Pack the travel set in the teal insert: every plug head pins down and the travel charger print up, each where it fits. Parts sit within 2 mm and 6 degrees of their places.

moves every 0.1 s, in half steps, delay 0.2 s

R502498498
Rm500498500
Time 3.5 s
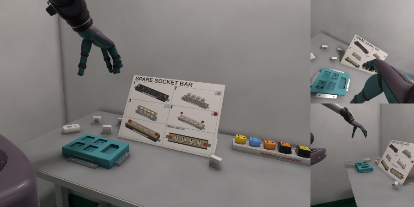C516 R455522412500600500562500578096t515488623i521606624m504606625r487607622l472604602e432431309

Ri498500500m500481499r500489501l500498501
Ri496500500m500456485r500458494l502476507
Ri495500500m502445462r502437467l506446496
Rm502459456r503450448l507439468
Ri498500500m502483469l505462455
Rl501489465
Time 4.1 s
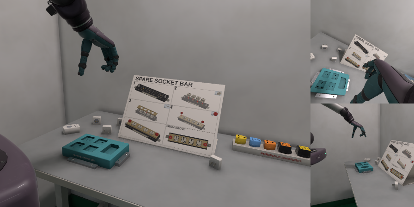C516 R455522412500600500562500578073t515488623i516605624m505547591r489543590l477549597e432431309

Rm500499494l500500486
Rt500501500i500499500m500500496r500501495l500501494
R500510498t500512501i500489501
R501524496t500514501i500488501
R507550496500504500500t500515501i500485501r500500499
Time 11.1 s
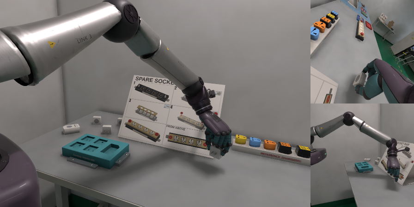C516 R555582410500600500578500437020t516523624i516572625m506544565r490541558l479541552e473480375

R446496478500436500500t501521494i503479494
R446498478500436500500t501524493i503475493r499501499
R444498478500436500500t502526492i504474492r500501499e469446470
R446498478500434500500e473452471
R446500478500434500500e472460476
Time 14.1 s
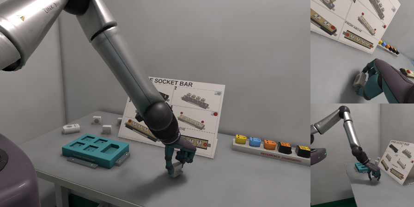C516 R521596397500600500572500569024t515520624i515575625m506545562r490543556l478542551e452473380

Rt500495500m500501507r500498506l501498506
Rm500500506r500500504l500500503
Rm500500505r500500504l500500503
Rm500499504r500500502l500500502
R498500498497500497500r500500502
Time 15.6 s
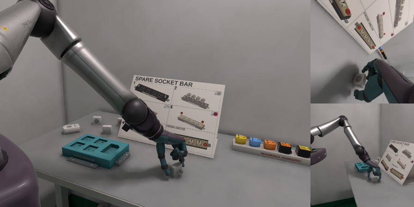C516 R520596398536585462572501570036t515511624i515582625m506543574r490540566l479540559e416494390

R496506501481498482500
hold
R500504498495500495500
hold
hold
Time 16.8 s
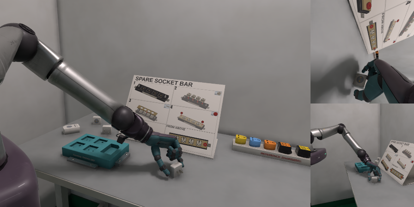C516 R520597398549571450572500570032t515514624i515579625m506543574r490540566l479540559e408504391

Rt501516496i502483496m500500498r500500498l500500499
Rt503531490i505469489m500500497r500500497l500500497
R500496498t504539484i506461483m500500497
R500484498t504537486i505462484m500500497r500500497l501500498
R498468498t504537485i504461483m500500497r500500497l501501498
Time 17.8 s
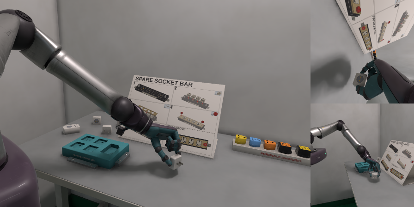C516 R518586399547573450573499568019t513524624i521571626m506544567r490540560l479540554e410486386

R410462539544538529500t505523494i501476493
R405484540548540530500t503521494i501477493m500501498r499501499l500501499
R403492541549540528500i501478494r499501499l500501499
R402494539551540525500t501521494m500501499
R402496539552540521500r500501499
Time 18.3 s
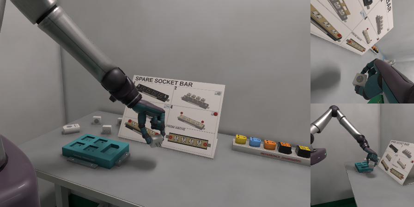C516 R499575408518593468588499547020t517522624i515571625m506544563r490542557l478541552e414463373

R400498537553540517500
R400498537555542514500
R400500537554542510500
R400500537555540508500t499521495i504477494
R398500538556540504500
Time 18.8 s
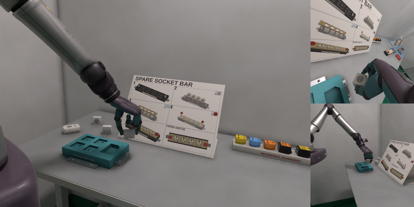C516 R475575418500600506599499516020t517523624i514572625m506545563r490542556l478542551e400462366

R395500536555540500500
R394502537556540495500
R396502538555540491500t501521494i503480494
R404506536551536490500e371636429
R415510532543530490500t501521495
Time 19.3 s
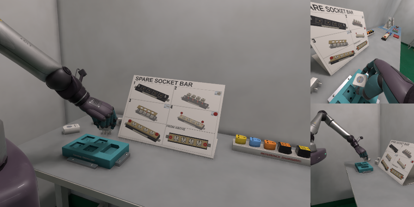C516 R452575429507589546599500485021t515522624i515571625m506545563r490542556l478542551e368480355

R436520525533524490500t502523494i502478494
R455526517523518493500t502525493i502476493
R476530510513510495500
R489526505i504477493
R498522500t502523494i504478494
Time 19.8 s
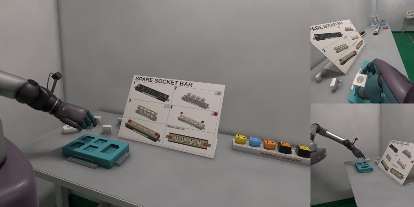C516 R437578436524572565594500465021t515522624i514571625m506545563r490542556l478542551e353505344

R500518498t502522494i503479494
R502514498
R502510498
R502508500
R502506500t502521495
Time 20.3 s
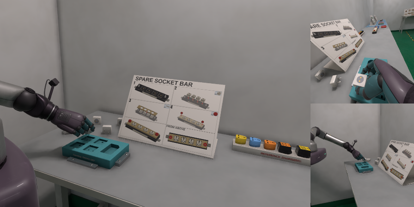C516 R436583436525571566593500464021t515522624i514571625m506545563r490542556l478542551e353509345

hold
Ri504480495
hold
hold
R502502498502500500500
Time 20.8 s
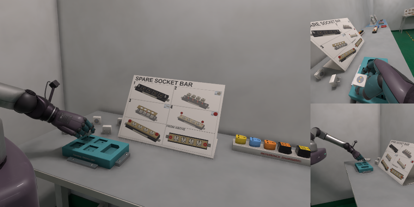C516 R436584436525571566593500464021t515522624i515571625m506545563r490542556l478542551e353509345

R502506498504500499500t502522494i502478493
R502510498503500497500
R500510500
R500512500t502523493i502478493
R500512500
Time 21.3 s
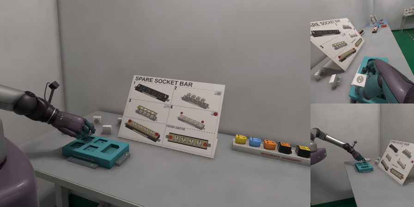C516 R436585436526570567593499464021t515522624i516571625m506545563r490542556l478542551e352512344

R502510498
R502508498
R502506498
R502506498
R502508498
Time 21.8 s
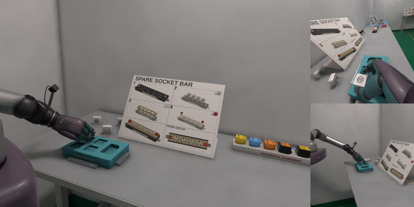C516 R436588436526569567593499464021t515522624i514571625m506545563r490542556l478542551e352514345

R502508498
R502508498
R502508500
R502508500
R500506500
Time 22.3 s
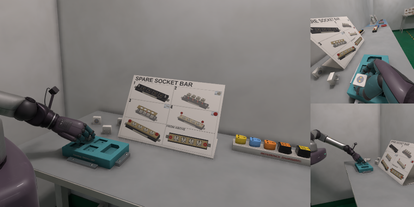C516 R436590436526569567593499464021t515522624i514571625m506545563r490542556l478542551e352516345

R500504498
hold
hold
Rt501524494i504477493
hold
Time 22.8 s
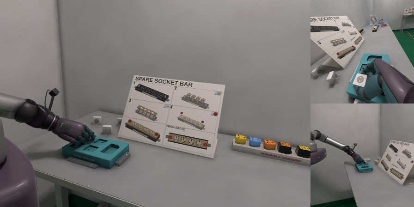C516 R436591436526569567593499464021t515522624i514571625m506545563r490542556l478542551e352516345

hold
Rt501522495i503478494
hold
R502500500
Rt501521494i503479494
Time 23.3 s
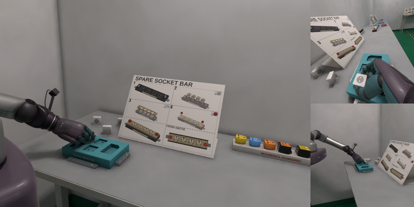C516 R436591436526569567593499464021t515522624i515571625m506545563r490542556l478542551e352516345

hold
Rt500519495i503481495
Rt501521495i504479494
Rt501522494i504478493
Rt500517496i502483495
Rt500506499i499494499
Rt500499500i499501500
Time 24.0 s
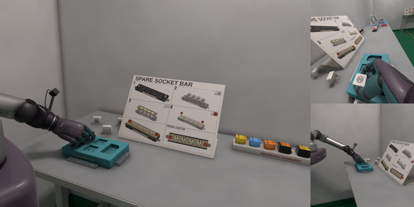C516 R436591436526569567593499464021t515522624i516571625m506545563r490542556l478542551e353516345

Rt500497500i500503500
Rt500495500i500504500
hold
hold
Rt499498500
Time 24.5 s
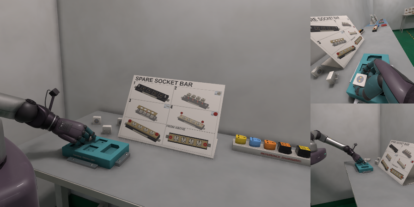C516 R436591436526569567593499464026t516518624i515575625m506545563r490542556l478542551e353516345

R502498500
R502484500
R500468502
R497442515500496500500m500499503r500499502l500499502
R492428535500490500500t500501500m500499506r500499504l501498503
R483438576500480502500r500497505l501498506
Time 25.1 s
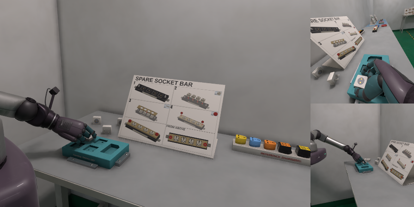C516 R436588437526569567594499465029t515516624i515576625m506545563r490542556l478542551e353513345

R473460613500470502500m500500506r500499506l500499503
R466482637500464502500m500500506
R463492642500464500500r500501503l500500502
R466500631500466500500r500500502
R470504611500470500500m500500501r500500502
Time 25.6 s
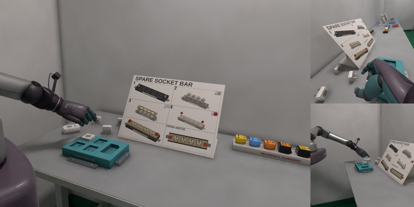C516 R430578458512570570598500483028t515517624i515576625m506544572r490540564l478540556e359507356

R480514583500476500500l500500502
R486522556500484502500
R492526528
R494524512500496502500l501499501
R497516503500498500500
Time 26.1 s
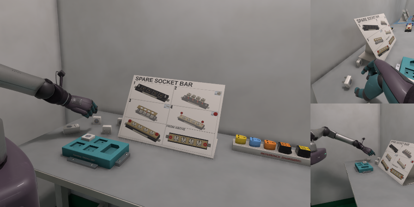C516 R424581479499570571600500501028t515517624i515576625m506543574r490540566l478540559e367510366

R500510498
hold
hold
hold
R500498498
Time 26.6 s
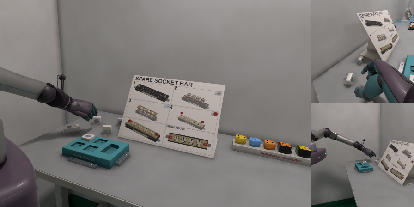C516 R424584480498571571600500502028t515517624i515576625m506543574r490540566l479539560e367512367

hold
R503500503t500495500i500506500
R505502513
R511506530500498500500
R518510551500496500500
R523518563500494500500
R523528566
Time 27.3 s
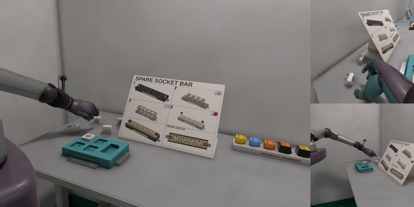C516 R425585484498571571600500503035t515512624i515582625m506544574r490540566l479539560e371514370

R518534553
R511540532502498500500
R505538511
R500532500
R500522498
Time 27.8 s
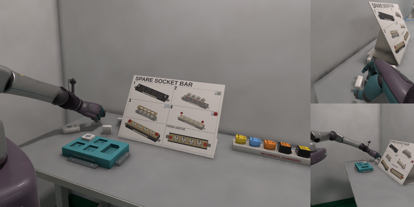C516 R428593496497571571600500505036t515512624i515582625m506544574r490540566l479539560e380523378

R502514498
R502508498
R502504498
hold
hold
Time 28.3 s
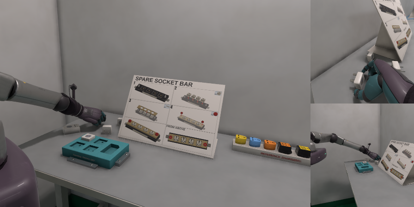C516 R428597496496570571600500505036t515512624i515582625m506544574r490540566l479539560e380527378

hold
hold
hold
R499496496
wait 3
Rt500507500i500494500
Rt500513500i500488500
Ri500488500
Rt500509499i501491499m500500499r500500499l500500499
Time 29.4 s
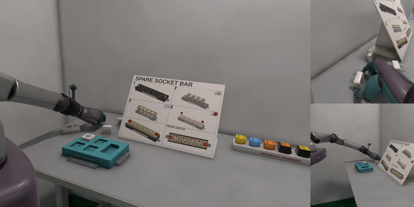C516 R428597496496570571600500506031t515515624i515579625m506544574r490540566l479539560e380527378

Rt502522494i503478494m500500497r500500497l500500498
Rt504536486i506465486l501500497
R500494498t504538485i506463485m500500497r500500497
R499482496m500500497r500500497l501500497
R501466496t503535487i506465486m500500497r500500497
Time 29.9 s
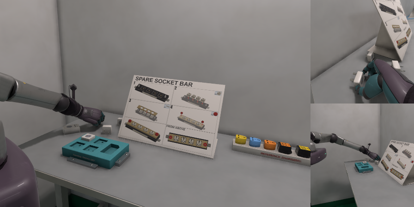C516 R428597496496570571600500505019t515524624i514572625m506544571r490540563l479539558e380527378

R501438494498496500500t502530489i505469489m500500497r500500497l500500498
R503416487494488499500t502526492i503473492m500500497r500500497l500500498
R504404474484474500500t503523493i502476493m500500497l500500498
R508410461474458496500t503520495i504479495m500500497r500501498l500501498
R507434451470448493500t502517496i503482496
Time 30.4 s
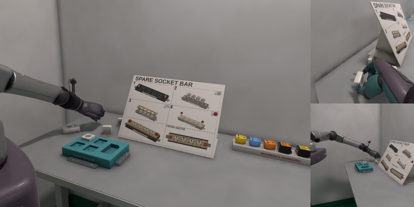C516 R428586495493572569600500510019t514523624i514572625m506544566r490540559l479539554e379511378

R505460450469444491500t501516496i502483496m500501498r499501498l500501499
R501480449471442488500r499501499l500501499
R501488451470442486500t501519495i502481495m500501499
R501492449471442482500t502522494i504477494r500502499l500501499
R501494449473442480500t502523494l500501499
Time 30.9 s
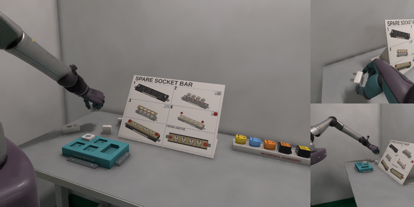C516 R429576484476586545588500547020t515523624i515572625m506545563r490541557l478541552e397478378

R499494449476440477500i503477493
R499494449478442476500t502524493i502476493
R499494449480442476500t502525493i502475493
R499496449482442473500
R498496447485442471500
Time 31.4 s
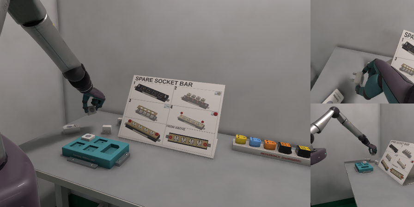C516 R429575472479596516559500581020t515523624i515572625m506545563r490543556l478542551e417465376

R498498445489442470500t502524493i503477493
R496498446491444469500t502522494i504478494
R498498445493444469500t502521494i504479494
R496498446497444468500i503480495
R497498443499442467500i502479494
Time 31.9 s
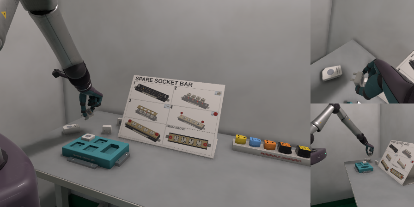C516 R430575460499600501518499598020t515523624i515572625m506545563r490543556l478542551e426458371

R495500442501442467500t502522494i502478494
R497500441505444468500i503478494
R496502439507444470500e437488475
R498500439511444469500e422494475
R498500437514444470500t502521494i503479494e421500477
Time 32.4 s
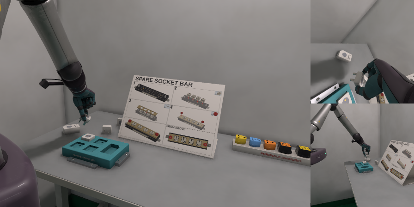C516 R430575448523597507474500597020t515523624i515572625m506545563r490543556l478542551e420453366

R500500438516444472500e430504481
R502500438518444473500
R502502438521444475500
R504502437523444476500
R504502437526444478500
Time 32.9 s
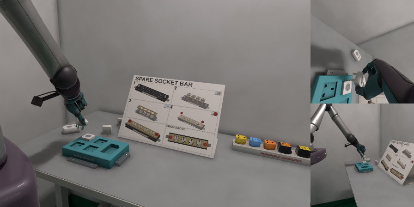C516 R430575436536588531435500576020t515523624i515572625m506545563r490543556l478542551e406454361

R504504444525450482500
R503508452522456487500
R504510462516466490500
R503514470513474493500
R502516481509484496500e498532529
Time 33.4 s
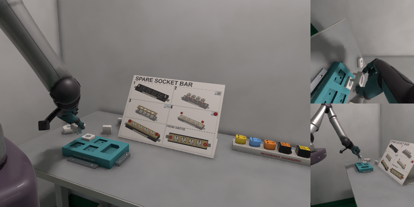C516 R431576425530575559411500545020t515523624i515572625m506545563r490543556l478542551e404459366

R503520487506490499500e496532526
R501518494e496526519
R501516496
R500512498
R500510498
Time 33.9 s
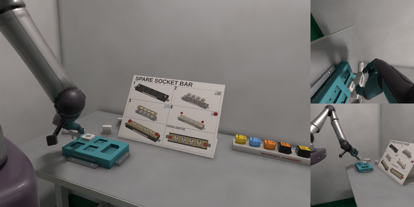C516 R431580422525571566407500536020t515523624i515572625m506545563r490543556l478542551e403465371

R500506498
R501504496
R502502498
hold
R500500498
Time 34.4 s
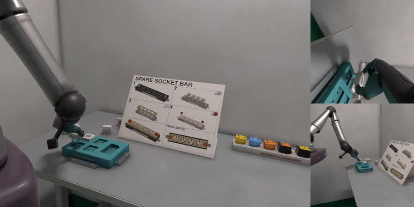C516 R431582422525571566407500536020t515523624i515572625m506545563r490543556l478542551e403466372

hold
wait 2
R500502498498500500500
R500506498
R500510498498498500500
R502512498
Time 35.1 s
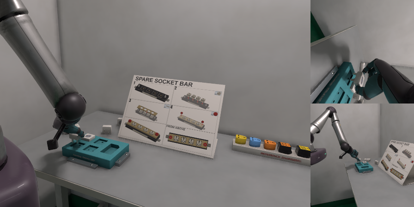C516 R431583422525571565407500536020t515523624i515572625m506545563r490543556l478542551e403467373

R502512498
R502512498
R499510496
R499508496
R500506498
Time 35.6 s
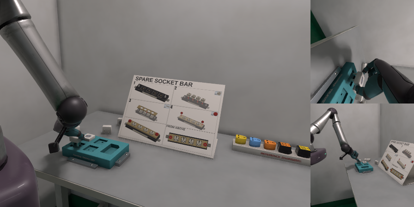C516 R431586422524572565406500535020t515523624i515572625m506545563r490543556l478542551e404470375

R500506498
R502508498
R501510496
R502510498
R500510498
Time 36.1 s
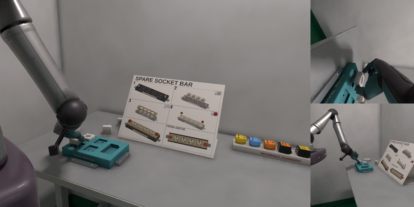C516 R431588422524572565406500535020t515523624i515572625m506545563r490543556l478542551e404471376

R500510498
R500510498
R502508498
R502506498
hold
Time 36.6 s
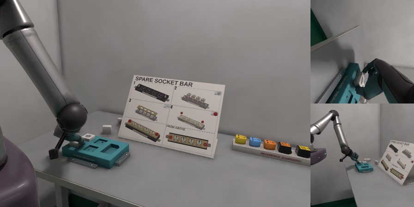C516 R431591422524572565406500535020t515523624i515572625m506545563r490543556l478542551e404474378

hold
Rt501522494
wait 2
Rt501511498i502489498
Rt501500500i500499500
Rt500498500i500502500
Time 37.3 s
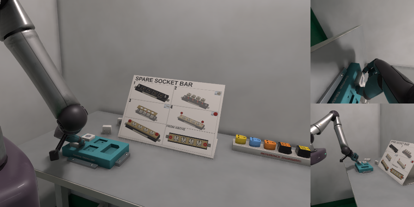C516 R431591422524572565406500535020t515523624i515572625m506545563r490543556l478542551e404474378

Rt500496500i500504500
Rt500496500i500504500
Rt500497500
Ri500501500m500499505r500498503l500499504
Rm500499506r500498507l500499503
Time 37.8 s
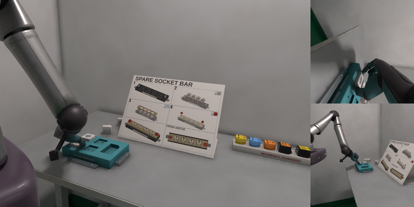C516 R431591422524572565406500535028t515518624i515576626m506545563r490543556l478542551e404474378

R500492498m500500506r500500505l501498506
R500478498m500500506r500500502l500499503
R498454500500502500500m500500505r500500502l500500503e493458469
R495428505498504500500l500500502e494432446
R483418524495512503500m500500502r500500502e489416427
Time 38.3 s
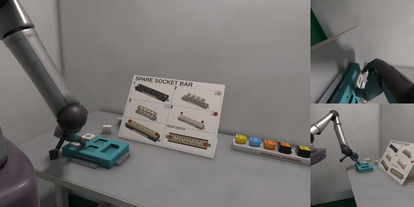C516 R431589422524572565406500535028t515517624i515577626m506544571r490541562l478540557e404471376

R463420554487526507500r500500502e485414415
R444438585482538510500l501500501e478436423
R430460606480548513500e476464450
R422480618479554515500r500499501e483492481
R419490623479556517500
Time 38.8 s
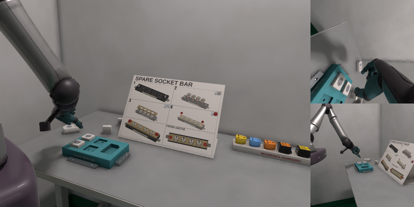C516 R424574433531578554413500550028t515517624i515577626m506544574r490541565l479539559e400456361

R424496616482552519500
R435500603486546518500
R449508581489538515500
R463520556492528512500
R477524532497516507500
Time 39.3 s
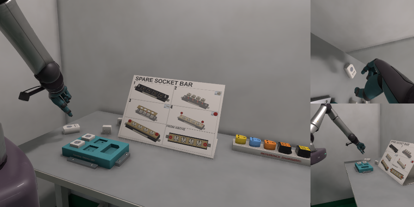C516 R408573457537588528439500579028t515517624i515577626m506544574r490540566l479540559e404459366

R489524515
R497518505500502502500
R500512500
R502506498
hold
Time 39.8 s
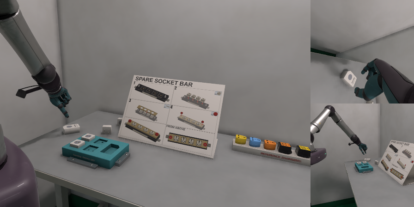C516 R404578463536591522448500585028t515517624i515577626m506544574r490540566l479540559e402465370

hold
hold
R503504503t500494500i500506500
R505512513t500493500i500507500
R509526522
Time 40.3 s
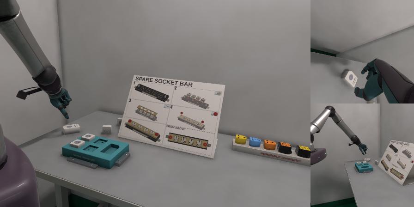C516 R404579464536591522448500585030t515516624i515578626m506544574r490540566l479540559e402465371

R511538530t500497500
R511548528
R509554521
R504552509502500500500
R502544502
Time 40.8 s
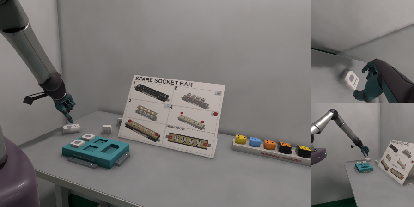C516 R406588470536591522448500585039t515510624i515584626m506544574r490540566l479540559e403473377

R500532498
R502522498
R502514498
R500508498
R499506496
